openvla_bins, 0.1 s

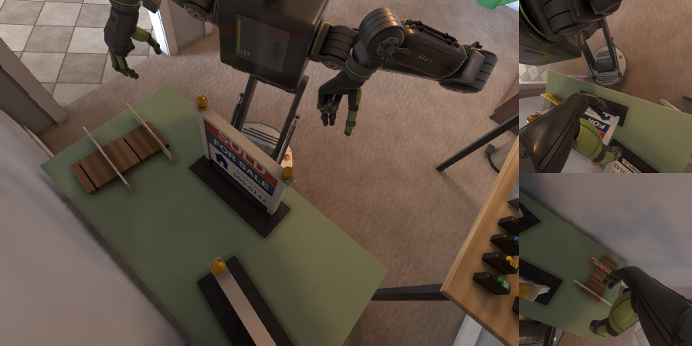R -295 -286 686, 16 21 96, -72 69 -3, 70, tips 15 4 124, 24 89 125, 6 89 125, -10 40 66, -22 39 60. L 194 -119 658, -5 91 42, 29 41 -86, 70, tips 15 -5 125, 24 -89 126, 6 -89 125, -10 -40 66, -21 -39 60. Base. Camera 961, 10 -43 -90

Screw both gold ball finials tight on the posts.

done
